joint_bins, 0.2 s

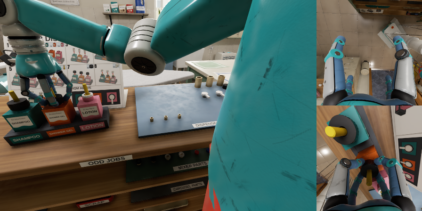R joints 56 21 -27 71 44 -110 148, 548 -189 108, -1 1 -100, -39 -92 0, 34, tips 0 -23 123, 24 0 123, 0 24 123, -23 0 122. L joints 80 67 -51 103 -78 108 -34, 436 285 323, 0 0 -100, 0 -100 0, 126, tips 0 73 123, 73 0 123, 0 -73 123, -73 0 123. Torso joints 543. Base. Head -58 31. Camera 124 -76 280, 45 -73 -52, -85 -53 0

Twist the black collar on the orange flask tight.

129 128 128 127 128 128 126 67 128 120 131 140 128 133 128 141 133 117 128 132 128 128 128 128 128 128 128 255 128 128 128 128 128 128 128 128 128 128 128 128 128 128 128 128 128 128
